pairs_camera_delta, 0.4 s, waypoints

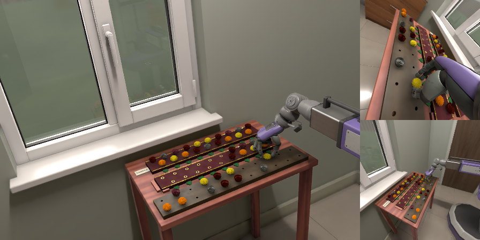R 336 133 1336, 12 88 45, -99 6 14, 28, tips 15 25 122, 24 68 123, 7 68 123, -9 31 78, -18 32 70. Camera 804, -12 -88 -46

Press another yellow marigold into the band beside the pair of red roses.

position x=+0 y=+3 z=+1 rotation rx=+0.1 ry=+0.0 rz=+0.0 grip=-21 thumb thumb_x=+0 thumb_y=+13 thumb_z=-4 index index_x=-1 index_y=-9 index_z=-1 middle middle_x=-1 middle_y=-9 middle_z=-2 ring ring_x=+0 ring_y=-1 ring_z=-3 little little_x=+1 little_y=+0 little_z=-2
